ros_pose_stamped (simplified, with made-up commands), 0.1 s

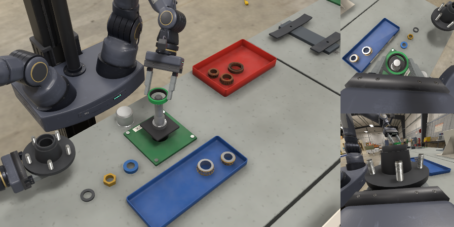R 399 -315 113, 17 99 -1, 99 -17 -1, 77. L 464 41 200, 34 -54 -77, -85 -53 0, 62. Base. Camera 1170 -498 994, -55 45 -70, 64 76 -1
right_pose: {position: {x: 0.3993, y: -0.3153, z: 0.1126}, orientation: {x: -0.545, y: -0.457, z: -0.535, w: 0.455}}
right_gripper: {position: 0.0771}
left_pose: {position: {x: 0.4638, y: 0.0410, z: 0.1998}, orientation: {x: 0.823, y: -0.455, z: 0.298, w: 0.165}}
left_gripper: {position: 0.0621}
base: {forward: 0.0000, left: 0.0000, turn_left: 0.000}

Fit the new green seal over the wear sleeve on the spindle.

right_pose: {position: {x: 0.3993, y: -0.3150, z: 0.1174}, orientation: {x: -0.540, y: -0.453, z: -0.540, w: 0.460}}
right_gripper: {position: 0.0672}
left_pose: {position: {x: 0.4649, y: 0.0415, z: 0.1523}, orientation: {x: 0.823, y: -0.455, z: 0.298, w: 0.165}}
left_gripper: {position: 0.0533}
base: {forward: 0.0000, left: 0.0001, turn_left: 0.000}
